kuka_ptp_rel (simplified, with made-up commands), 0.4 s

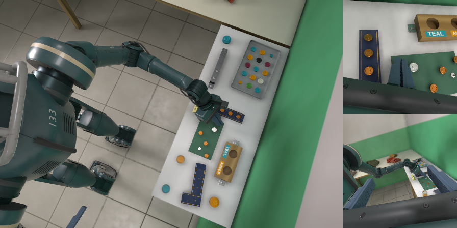R joints 20 24 14 133 -72 85 -23, 337 -130 1173, 13 99 -8, 99 -13 -3, 110. L joints 14 36 -12 94 -137 59 -5, 556 315 828, 63 -20 -75, -30 -96 1, 2. Torso joints 408. Base. Camera 448 52 1847, -8 21 -97, 92 38 0

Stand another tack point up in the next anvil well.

R: PTP_REL {A1 0.05, A2 0.00, A3 -0.07, A4 0.03, A5 -0.06, A6 -0.03, A7 0.06}
L: PTP_REL {A1 -1.35, A2 5.22, A3 4.87, A4 5.48, A5 2.79, A6 4.64, A7 3.84}
L: GRIP(0.1)
